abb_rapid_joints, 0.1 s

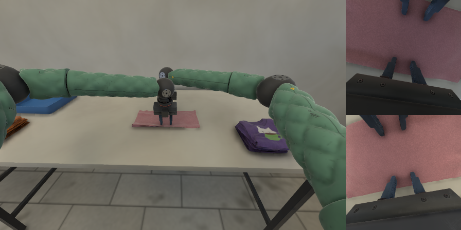R joints 95 19 -97 75 -74 93 -123, 876 2 16, -21 1 -98, 5 100 0, 38. L joints 102 30 -103 107 88 -78 75, 756 9 16, 17 -1 -98, -4 -100 0, 38. Torso joints 461. Base. Camera 154 -3 442, 85 -3 -53, -4 -100 0
T_ROB_R: MoveAbsJ [95.3,19.4,-96.6,74.7,-74.1,92.8,-122.6], vmax, fine, tool0;
T_ROB_R: g_MoveTo 37.8;
T_ROB_L: MoveAbsJ [102.1,29.6,-102.8,106.9,87.9,-77.6,74.9], vmax, fine, tool0;
T_ROB_L: g_MoveTo 37.8;
Set_torso [461.4];
Set_base [0.0,0.0,0.0];

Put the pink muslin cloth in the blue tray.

T_ROB_R: MoveAbsJ [95.1,19.3,-96.6,74.6,-74.2,92.7,-122.6], vmax, fine, tool0;
T_ROB_L: MoveAbsJ [102.0,29.7,-102.8,106.9,87.8,-77.5,74.9], vmax, fine, tool0;
